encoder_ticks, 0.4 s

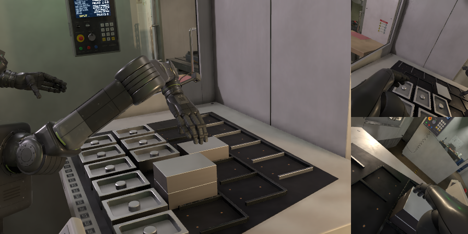R joints -12 128 21 94 99 -115 143, 401 -515 969, -6 -8 -100, -64 -76 10, 96, tips 15 -27 115, 21 120 114, 4 121 116, -13 121 112, -28 115 94. L joints 78 36 -23 125 79 -75 81, 444 39 1095, -11 -87 -48, -97 19 -12, 96, tips 15 12 123, 21 -106 124, 4 -106 125, -13 -107 122, -28 -104 102. Torso joints 150. Camera -634 -923 1373, 88 39 -29, 38 -92 -7
1912,3503,2282,3121,3174,740,3678,96,15,-27,115,21,120,114,4,121,116,-13,121,112,-28,115,94,2930,2456,1787,3467,2945,1198,2970,96,15,12,123,21,-106,124,4,-106,125,-13,-107,122,-28,-104,102,150

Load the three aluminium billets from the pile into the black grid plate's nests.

2197,3499,2010,3308,3193,782,3685,96,15,-27,115,21,120,115,4,121,116,-13,122,113,-28,117,92,2928,2456,1786,3466,2944,1199,2969,96,15,12,123,21,-106,124,4,-106,125,-13,-107,122,-28,-104,102,151
